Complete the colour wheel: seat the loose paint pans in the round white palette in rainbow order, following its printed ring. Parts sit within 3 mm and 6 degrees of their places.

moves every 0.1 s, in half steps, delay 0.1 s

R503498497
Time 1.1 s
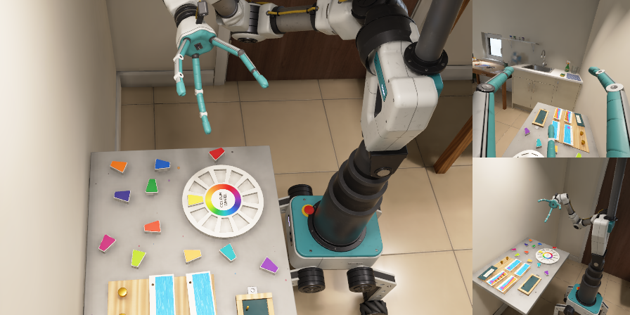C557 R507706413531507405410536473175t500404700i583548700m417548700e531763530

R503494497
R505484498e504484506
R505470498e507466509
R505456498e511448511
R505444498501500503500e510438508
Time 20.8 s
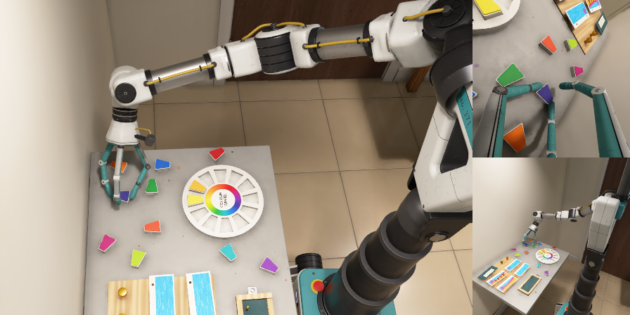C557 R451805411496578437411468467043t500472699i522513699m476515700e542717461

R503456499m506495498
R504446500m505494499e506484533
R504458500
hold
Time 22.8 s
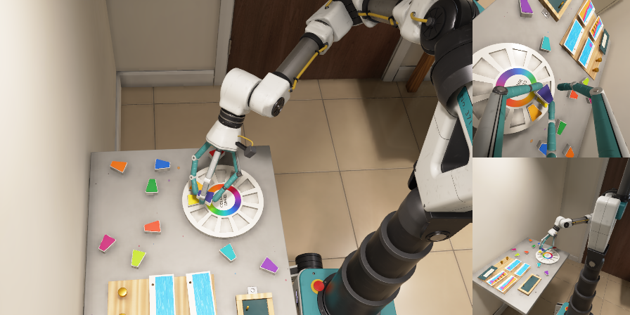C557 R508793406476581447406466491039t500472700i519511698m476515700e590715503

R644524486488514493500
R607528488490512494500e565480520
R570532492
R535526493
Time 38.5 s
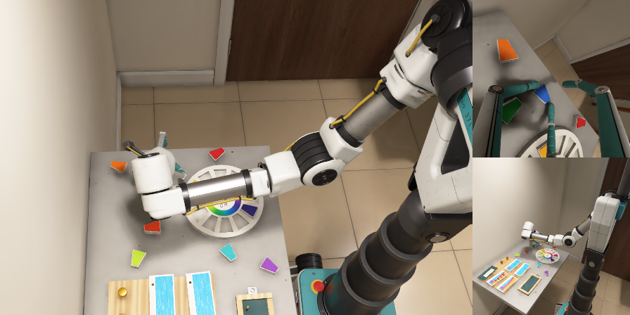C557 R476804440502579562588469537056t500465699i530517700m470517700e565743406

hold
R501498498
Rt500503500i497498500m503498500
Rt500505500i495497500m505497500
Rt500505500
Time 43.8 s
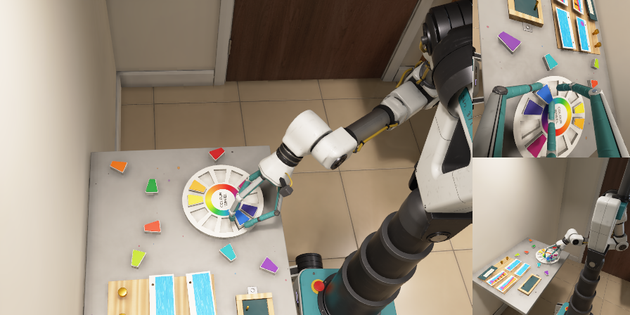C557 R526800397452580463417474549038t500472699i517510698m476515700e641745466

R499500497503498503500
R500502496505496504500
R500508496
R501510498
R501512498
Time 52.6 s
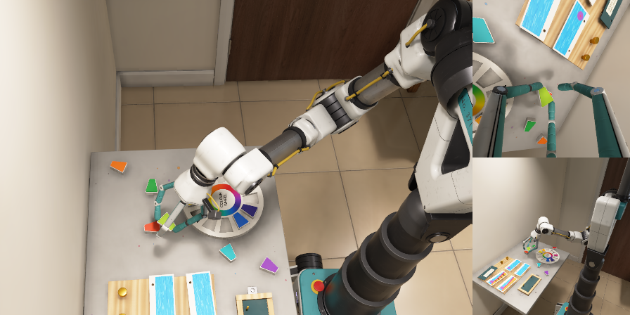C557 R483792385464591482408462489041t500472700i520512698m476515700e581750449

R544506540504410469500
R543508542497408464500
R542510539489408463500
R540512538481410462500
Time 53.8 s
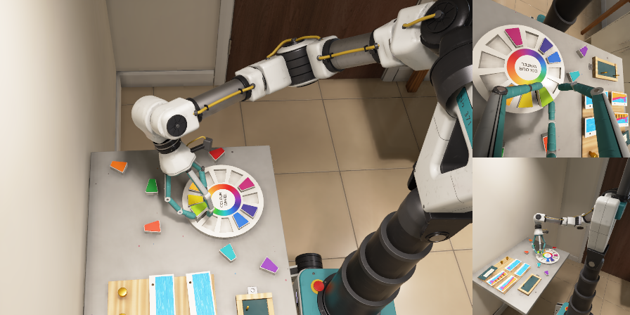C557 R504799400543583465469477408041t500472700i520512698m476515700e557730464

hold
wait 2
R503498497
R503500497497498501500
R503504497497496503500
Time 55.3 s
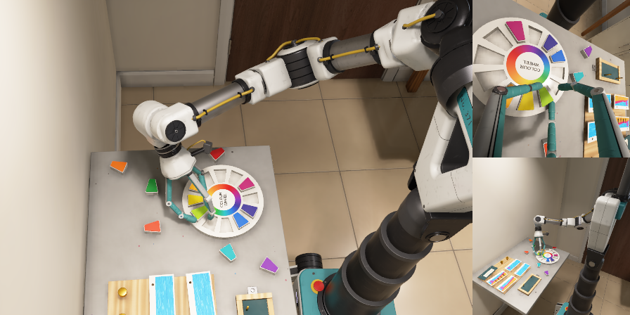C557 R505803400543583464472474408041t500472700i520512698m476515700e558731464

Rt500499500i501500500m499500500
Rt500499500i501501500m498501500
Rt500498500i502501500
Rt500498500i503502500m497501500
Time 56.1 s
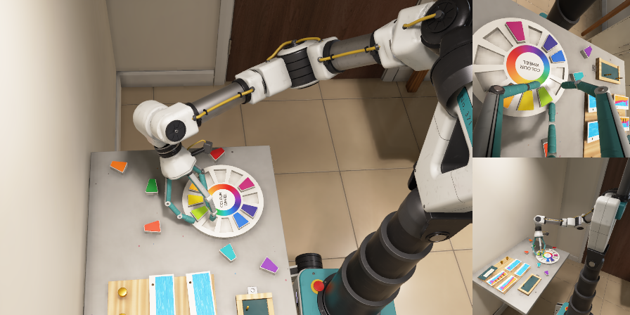C557 R505803400543583464472474408056t500464699i529517699m471519699e558731464

R501496498t500496500m494500500
R503486499
R501472498t500501500m498499501
R494460493504506506500t500505500i494497499m506497500
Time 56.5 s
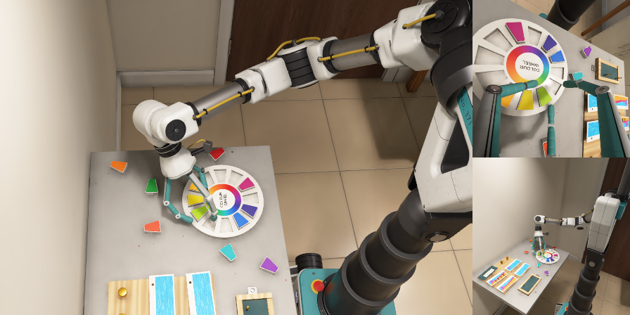C557 R505802400543583464471474408063t500461699i531518700m466518699e558731464

R481454488509516515500t500506499i494496499m508497499
R459460479516534528500t500501500i501500500m501500500
R437470470519550538500t500499500m498501500
R422482464518560535500t500499501
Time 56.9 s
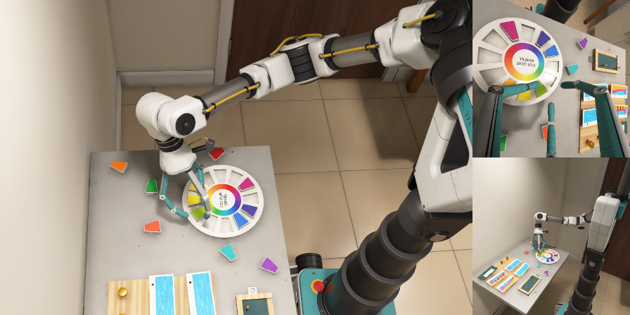C557 R499796398530589465463477410054t500465699i528516699m471517699e559730466

R411490459511562526500
R405504459503560508500
R406518461499556493500
R423532471497546486500
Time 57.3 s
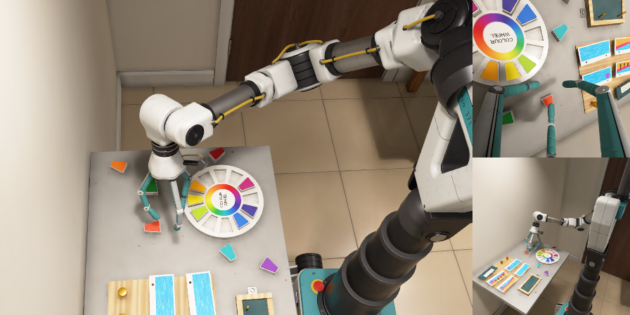C557 R483795392507593465437476426057t500465700i530517699m470517699e559733463

R446538480497532486500
R472530489497518492500
hold
hold
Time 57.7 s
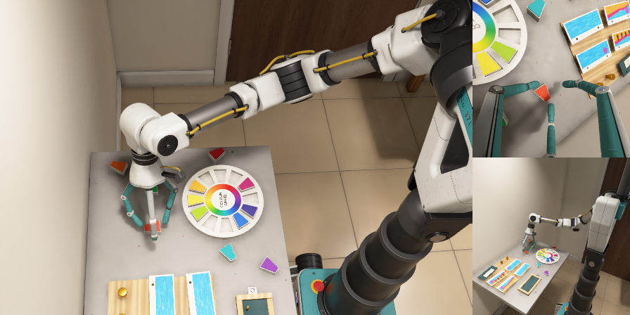C557 R474801389507592462423481439057t500465700i530517699m470517699e553732453

hold
hold
R501512498
R499524497502498501500
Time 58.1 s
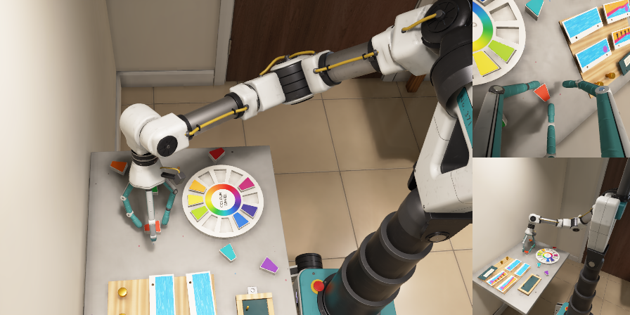C557 R474801388507592461423480439057t500465700i530517699m470517699e554733453

R501526498
R501518498
hold
R503502499
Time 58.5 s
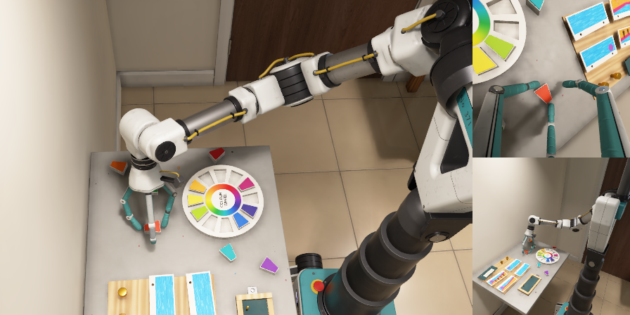C557 R473805388507592462423480439057t500465700i530517699m470517699e553733452

hold
Rt500504499i498499500m502499500
Rt500506499i496498500m507496500
Rt500505500i496498500m504498500
Rt500504500i496498500m504498500
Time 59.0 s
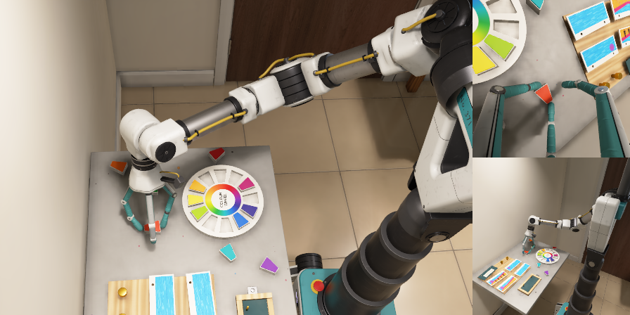C557 R473806388507592462423480439049t500470699i528516699m474515699e553733451

Rt500499500i496498500m499500500
Rt500501500i499500500m500499500
Rt500504499i496498499m505496499
Rt500505499
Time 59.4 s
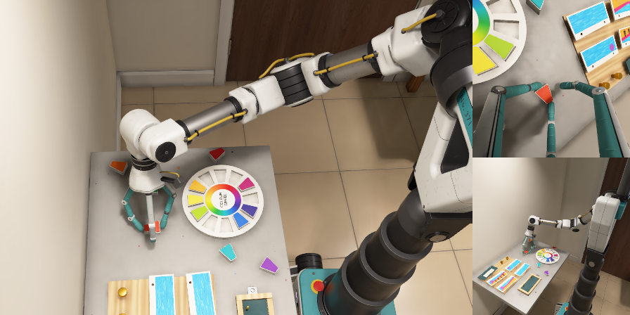C557 R473806388507592462423480439045t500471699i524514699m474515699e553733452

R501494498t500505499i496498499m506497499
R501470498m505496499
R501448498i499499500m504495499
R503450499
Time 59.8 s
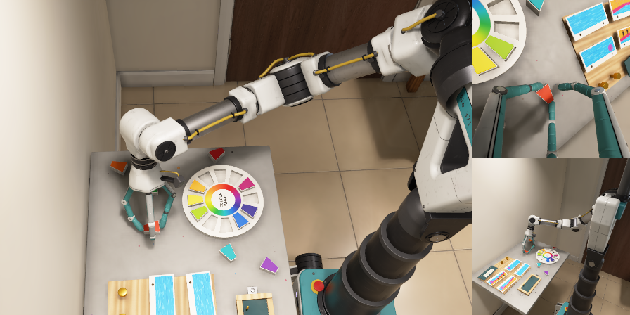C557 R473804388507592462424480439040t500472699i520512698m476516699e553733452

R503468499
hold
hold
hold
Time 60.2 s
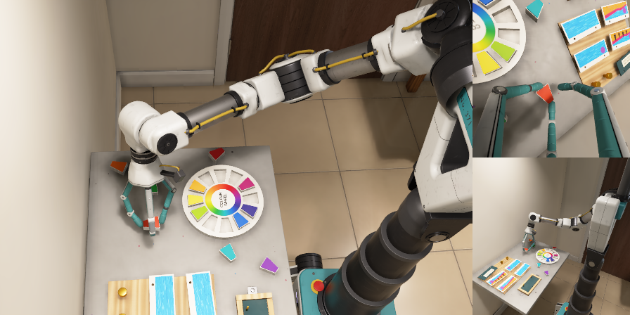C557 R473799388507592462423480439040t500472699i520511698m476515699e553732453

R509484504502494501500
R518472514504486502500
R539466536507464505500m503494499
R561468556510440506500
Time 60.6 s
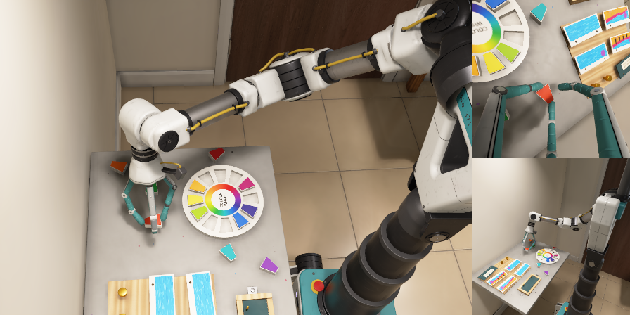C557 R475796390508593463427481435040t500472699i520511698m476515699e553732454

R582476575512420507500
R594482586513406505500
R599492590510400502500
R602498594508398497500
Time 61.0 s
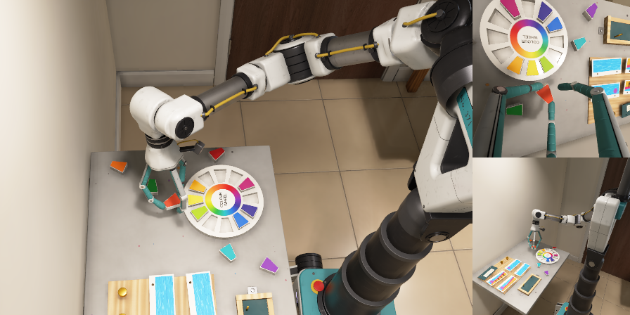C557 R488793403518595476464483408040t500472699i520511698m476515699e555728465

R600506593503398493500e516464571
R601512591501400487500e513452573
R596518587498404484500e513456564
R588524580496414483500
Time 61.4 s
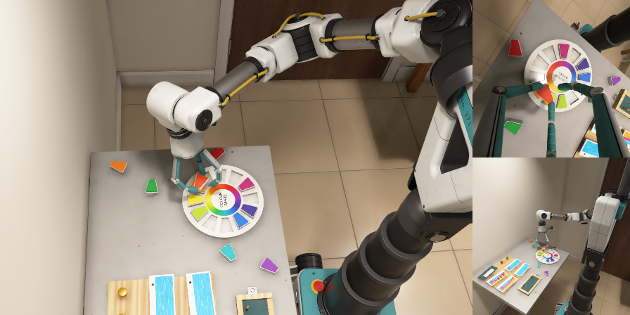C557 R506794420531595492520486403040t500472699i520511698m476515699e559723477

R566530560497434486500
R543534537497458490500
R523526518
R510514506499492497500
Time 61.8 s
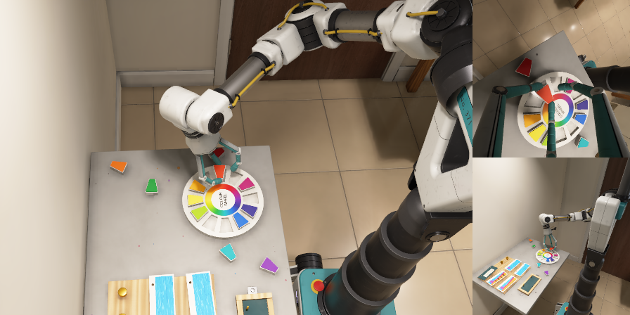C557 R517800430539592503552481417040t500472699i520511698m475515699e561719484

hold
hold
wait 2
R501498498502498501500
R501500498502494501500
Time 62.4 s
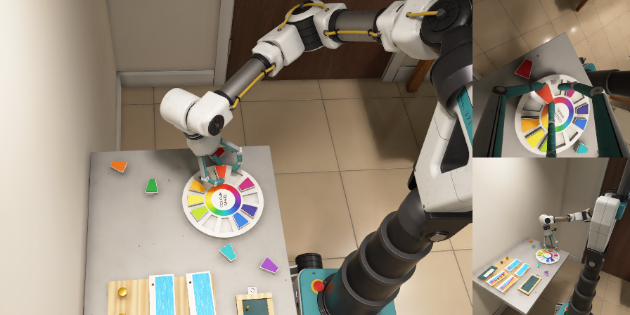C557 R518801431539592503553480418040t500472699i520511698m475515699e562719484

R501504498
R501508498
R503510499
R503508499
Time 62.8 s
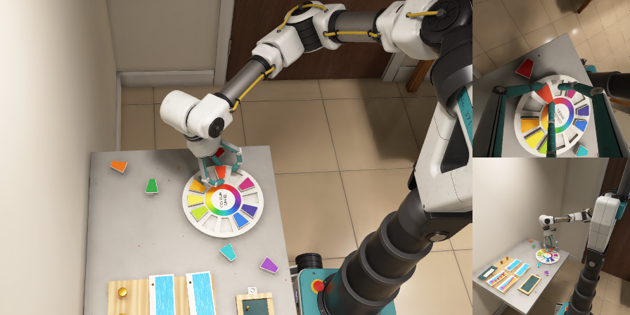C557 R517802431539592505555481419040t500472699i520511698m475515699e561720483

hold
hold
hold
Rt500503500
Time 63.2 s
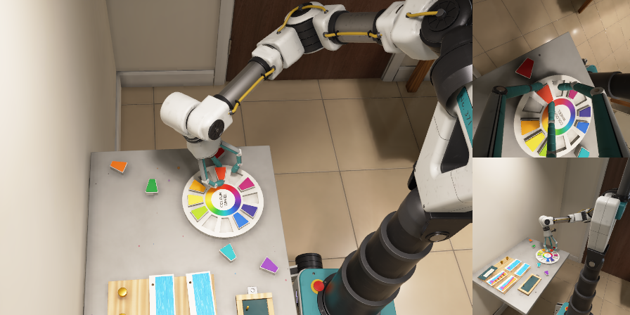C557 R518803431539592505555481419040t500472699i520511698m475515699e561720483

Rt500501500m502498499
Rt500500499m500501500
Rt500499500i501501500m499501500
Rt500498500i502501500m498501500
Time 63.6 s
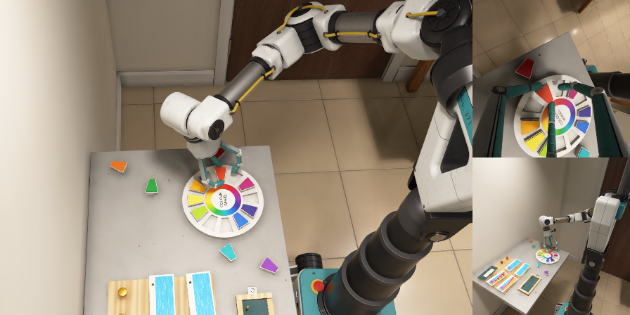C557 R518803431539592505555481419041t500471699i520511698m475516699e561720483

Rt500498500i503502500m498501500
Rt500496500i505503500m496501500
Rt500496500i507504501
Ri506503501
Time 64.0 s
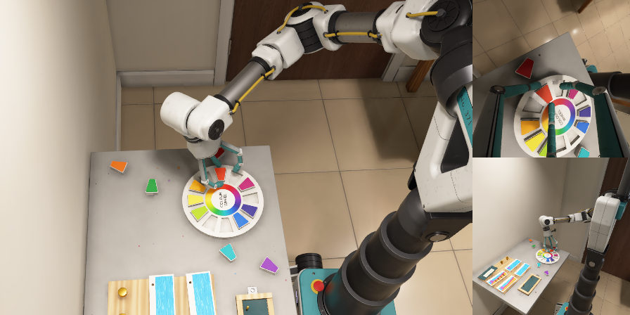C557 R518803431539592505555481419050t500468699i524514698m472517699e561720483

Ri504502501
Ri502501500
R502488496
R502476496
R502464501500504504500
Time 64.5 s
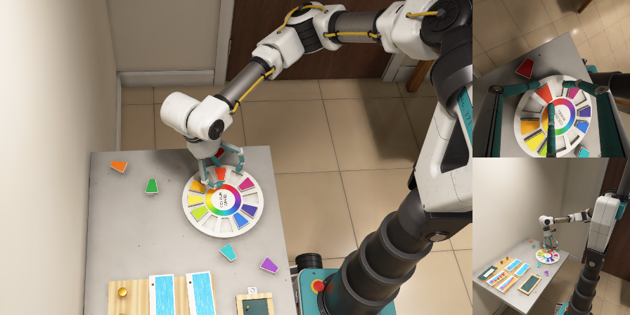C557 R518803431539592505555481419055t500466699i530517699m471517699e561720483

R502460505501512509500
R504462517502528520500
R505470526503548534500
R504480538499566539500
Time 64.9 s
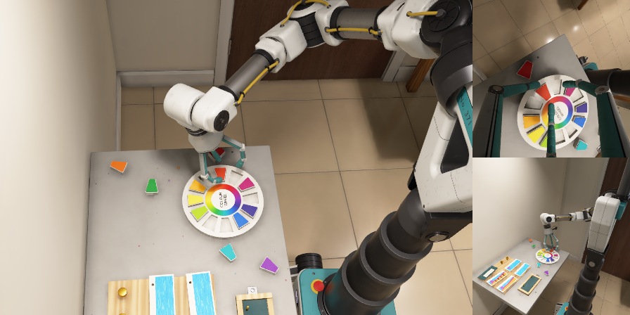C557 R517797432535594503551484415056t500466699i530517699m471517699e564718487

R504488543494576534500
R500494548490580520500
R495500548484582502500
R490506546481580483500
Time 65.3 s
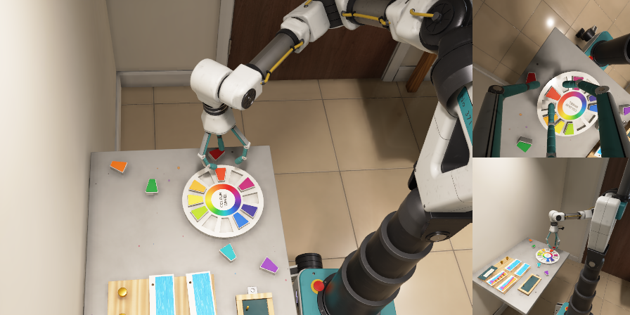C557 R516795438515599492516490402056t500466699i530517699m471517699e578713500

R490516546480576470500
R490524535483560467500
R494532526487542473500
R497526512492524484500
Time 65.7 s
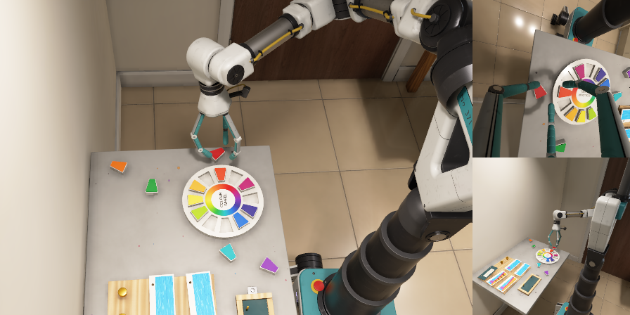C557 R515798445521594473468480407056t500466699i530517699m471517699e582712502

R500516504
hold
hold
hold
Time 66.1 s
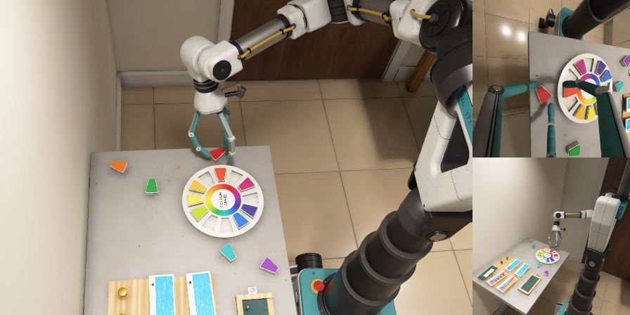C557 R515801446524592468460479411056t500466699i530517699m471517699e581713501

R500510500503498499500
R500522500
R500524500
R501518498
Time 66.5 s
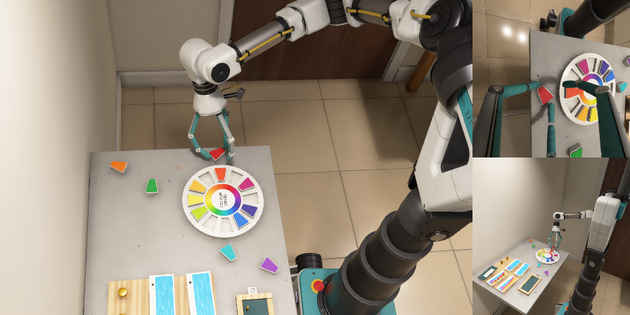C557 R514804446524592469460480410056t500466699i530517699m471517699e580714500

R503508499502500501500
hold
hold
Rt500502500i498499500m502499500
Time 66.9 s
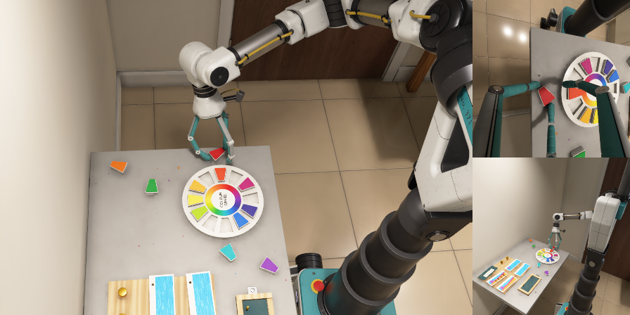C557 R514806447524592470460481410056t500466699i530517699m471517699e580715500

Rt500504500i496498500m504497500
Rt500504500
Rt500504500i496498500m504498500
Rt500504500i496498500m504498500
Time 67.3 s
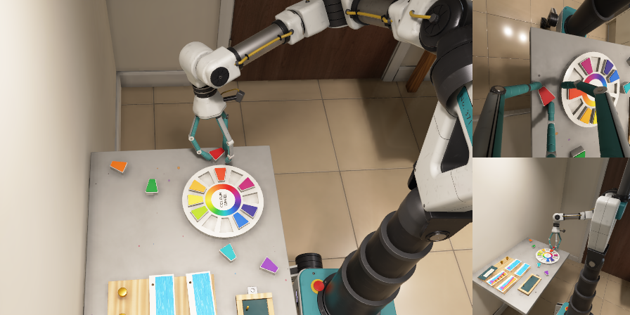C557 R514806447524592470460481410048t500470699i526515699m474515699e580715500

Rt500499500i496498500m501500500
Rt500503499i496498499m505496498
hold
R501494498t500505499i498498499
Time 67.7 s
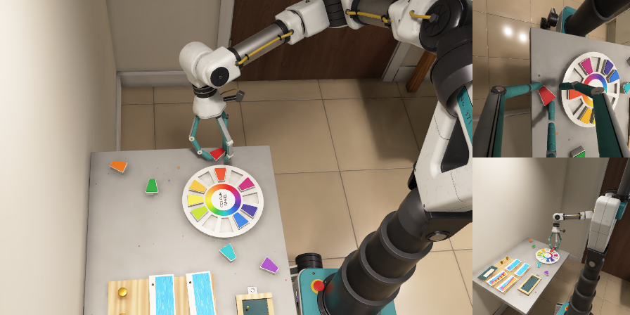C557 R514806447524592470460481410041t500471699i521512698m477514699e580715500

R501470498
R501448498m503495500
R503450499
hold
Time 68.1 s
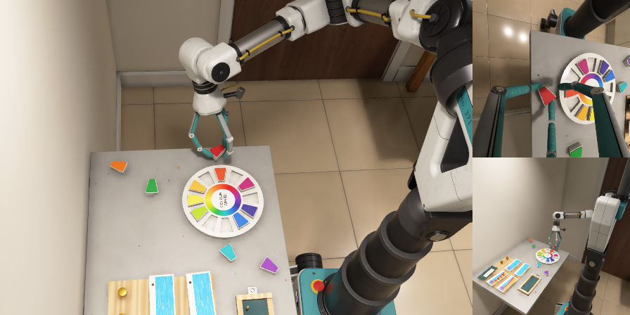C557 R514801447524592470460481410040t500471699i520511698m476515699e581713501

hold
R501494498
hold
hold
hold
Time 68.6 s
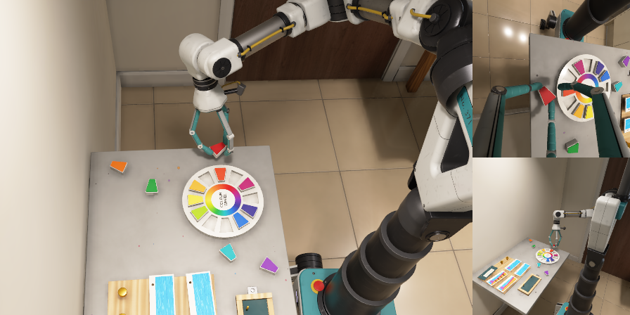C557 R514799447524592470460481410040t500471699i520511698m476515700e581712502

R503490497
R503482497502504501500
R504476495506512502500
R507476494511522505500
R510480487516538509500m504494498
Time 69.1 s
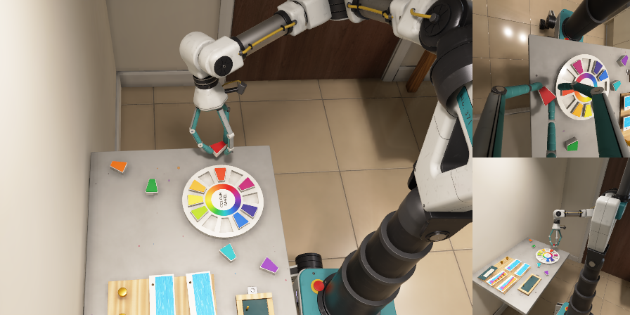C557 R514797446523593470458482411040t500471699i520511698m476515700e581711503

R513482484521552511500
R517484481524568516500
R518484477524580521500
R520486473521588522500
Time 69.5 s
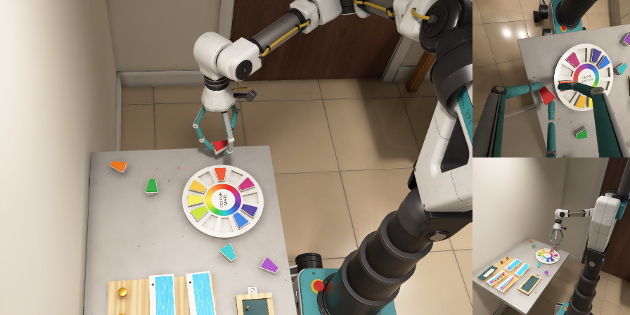C557 R515794445511597477437488423040t500471699i520511698m476514699e587709506

R518488471516592524500
R518490471510594523500
R518492473505594524500
R517492475501594524500
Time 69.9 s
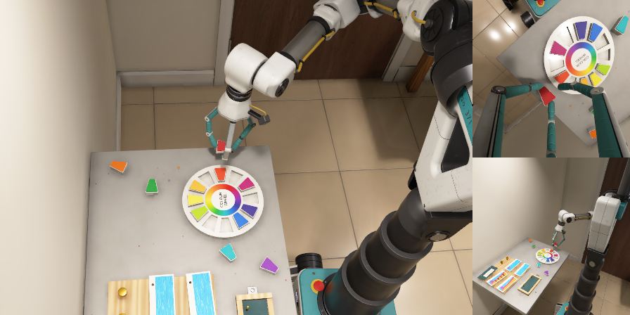C557 R516793442489599488409485462040t500471699i520511698m476514699e595710507

R517494475497594523500
R515496474493592521500
R515500474490592520500
R514502476487590516500
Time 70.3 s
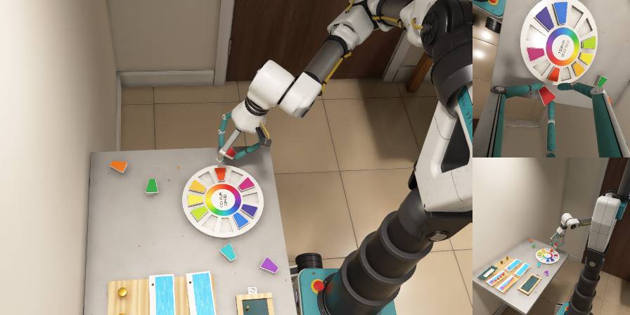C557 R518792438472596498405473514040t500471699i520511698m476514699e604720503

R514504476485590515500
R514508477481588514500
R514510477481588514500
R512512477480586511500e546568415
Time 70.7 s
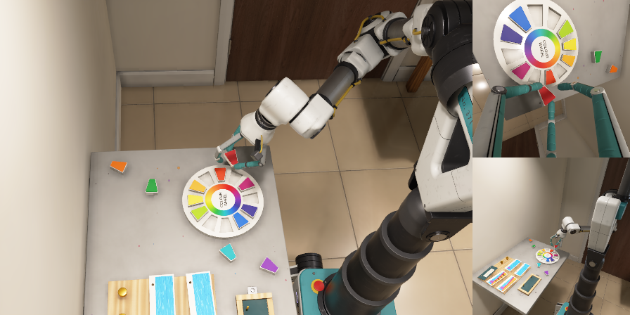C557 R519793435465593506427469561040t500471699i520511698m476514699e612734491

R512514477480584511500e539562410
R508514480481578509500e535554415
R509516482482568508500e533544420
R508516486487554505500e528532436
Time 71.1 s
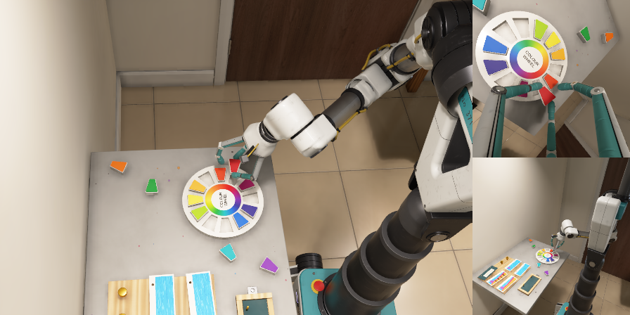C557 R521795432464592513467474591040t500471699i520511698m476514699e618745476

R506518490491540505500e522522453
R504518491496524505500
R504520495497514503500
R502514496
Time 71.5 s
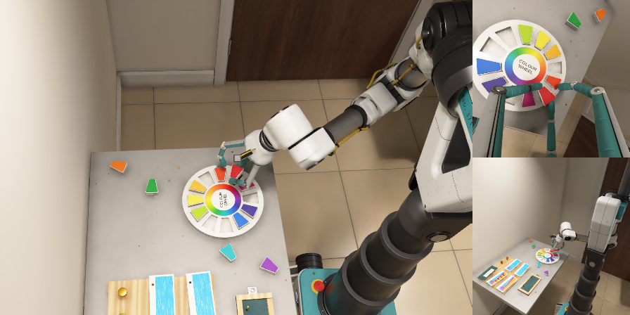C557 R522798431465592516493480598040t500471699i520511698m476514699e622750466

hold
hold
hold
hold
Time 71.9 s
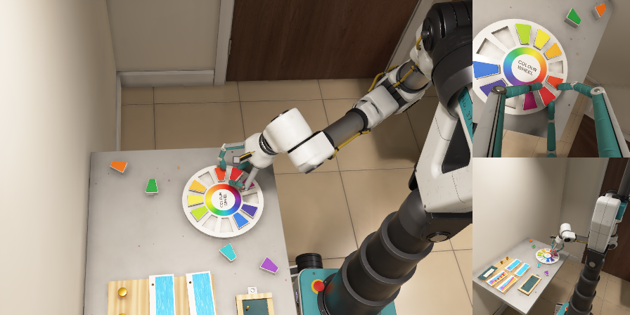C557 R522801430465592516496481598040t500471699i520511698m476514699e623750465

R503498499
R502500501
R502504501501498498500
R502508501
R503510499
R503512499
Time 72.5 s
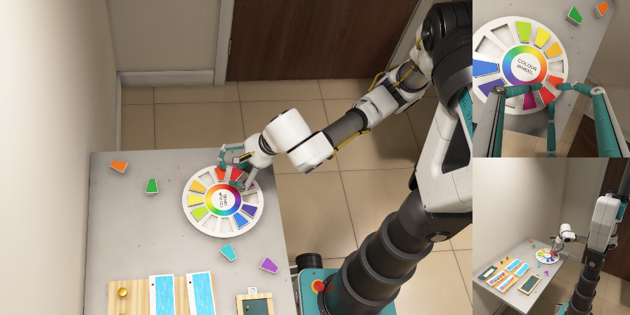C557 R522802431465592516495481598040t500471699i520511698m476514699e623750465

hold
R501506498
hold
hold
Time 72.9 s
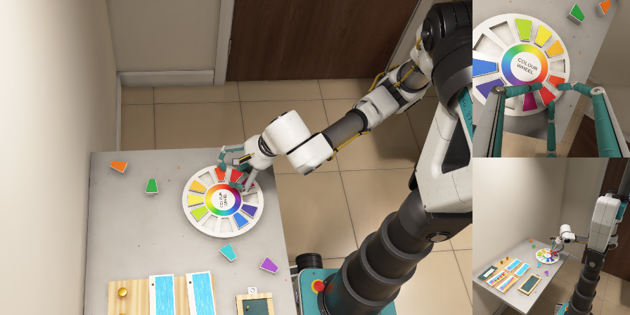C557 R522803431465592516495481598040t500471699i520511698m476514699e624750465

hold
Rt500503500m502496499
Rt500501500m501499500
R503496499t500499500m499500500
Ri501501500m499500500
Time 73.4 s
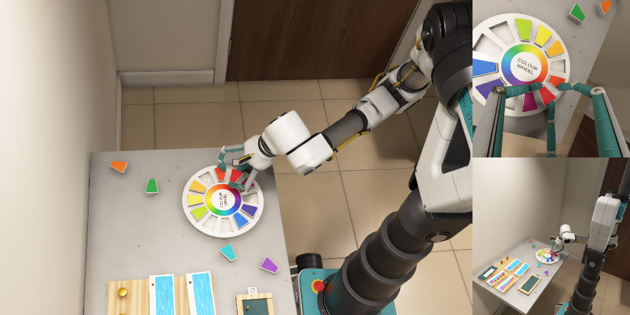C557 R522803431465592516495481598041t500471699i520511698m476514699e624750465

Rt500498500i502501500m499501500
Rt500498500i503502500m498501500
Rt500496500i504502500m497502500
Ri506504501m496502500
